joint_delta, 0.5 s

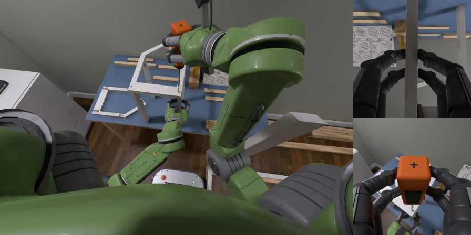R joints -34 -16 86 102 54 -140 142, 435 42 568, 74 50 -46, 57 -82 2, 34, tips 19 -22 144, 18 28 147, -18 26 146, -18 -24 144. L joints -47 -35 29 124 -14 -88 -23, 438 41 245, 85 -1 -52, 2 100 1, 10, tips 19 12 145, 18 -14 146, -18 -13 146, -18 13 145. Torso joints 748. Base. Camera 94 9 813, 43 6 -90, 13 -99 0

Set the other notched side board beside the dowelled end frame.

R499499503499500497502485t500536480i497444463m497446465r497551462 L506491500511504514485490t500464476i499552454m499551454r499451459 B500500500
